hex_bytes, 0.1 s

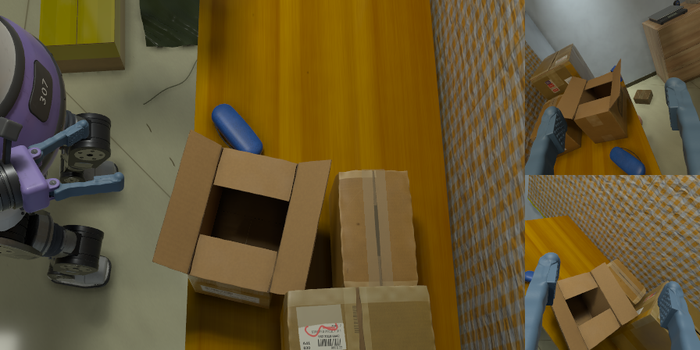R -231 912 352, 82 35 46, 55 -25 -79, 100. L -158 1070 813, -7 19 -98, -98 16 10, 100. Camera 2263, 1 94 33, 100 -1 0

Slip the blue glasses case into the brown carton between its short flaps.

7817F68888DA87A7DF000800800800800800800000
